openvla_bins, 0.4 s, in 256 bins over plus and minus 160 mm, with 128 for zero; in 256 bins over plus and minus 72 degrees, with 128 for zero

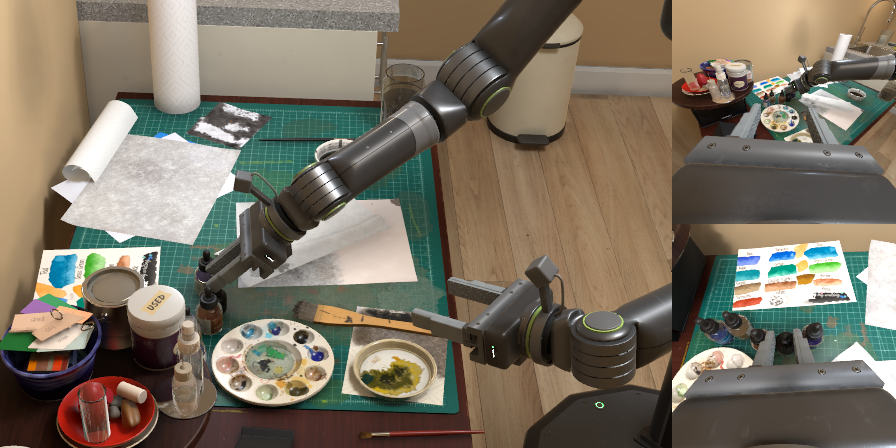R -176 76 1642, -73 58 35, -10 -60 79, 26. L 123 93 1317, -78 -20 60, 61 -44 65, 65. Camera 1118, 4 -80 -60

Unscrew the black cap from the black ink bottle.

125 131 129 128 128 128 0 128 128 128 128 128 128 151
